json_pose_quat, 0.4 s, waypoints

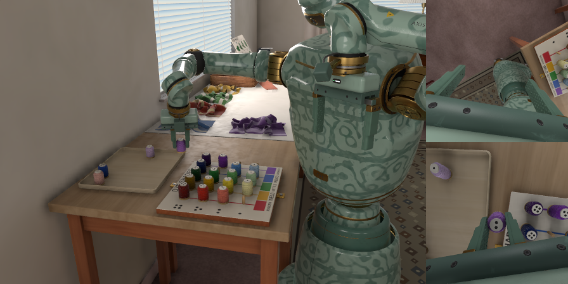R 481 -301 99, -12 -27 -96, -90 44 -1, 29. L 406 271 276, 0 0 -100, 0 -100 0, 110. Base. Camera 968 746 524, -47 -81 -35, -86 51 -3
{"right": {"position": [0.481, -0.301, 0.099], "rotation": [0.124, 0.523, -0.839, 0.083], "gripper": 0.029}, "left": {"position": [0.406, 0.271, 0.276], "rotation": [0.001, -1.000, -0.001, 0.002], "gripper": 0.110}, "base": [0.000, 0.000, 0.000]}

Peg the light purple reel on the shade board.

{"right": {"position": [0.368, -0.214, 0.096], "rotation": [0.143, 0.320, -0.935, 0.049], "gripper": 0.024}}
